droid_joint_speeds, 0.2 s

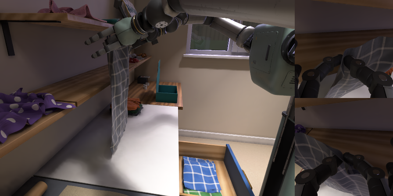R joints 124 38 -115 105 -25 -17 -132, 721 -40 1255, 80 48 -37, 44 -88 -19, 0, tips 0 -10 146, 23 77 145, 0 5 148, -23 78 145. L joints 109 63 -95 105 -34 -7 -153, 722 223 1251, 82 -44 -37, -40 -90 19, 0, tips 0 8 144, 23 -78 146, 0 -6 148, -23 -78 145. Torso joints 743. Base. Camera 467 831 1268, 17 -93 -32, -98 -19 2

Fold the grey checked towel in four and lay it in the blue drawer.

[0.00, 0.00, 0.00, 0.00, 0.00, 0.00, 0.00, 1.00, 0.000, 0.000, 0.000, 0.000, 0.000, 0.000, 0.000, 0.000, 0.000, 0.000, 0.000, 0.000, 0.00, 0.00, 0.00, 0.00, 0.00, 0.00, 0.00, 1.00, 0.000, 0.000, 0.000, 0.000, 0.000, 0.000, 0.000, 0.000, 0.000, 0.000, 0.000, 0.000, 0.000, 0.000, 0.000, 0.00]
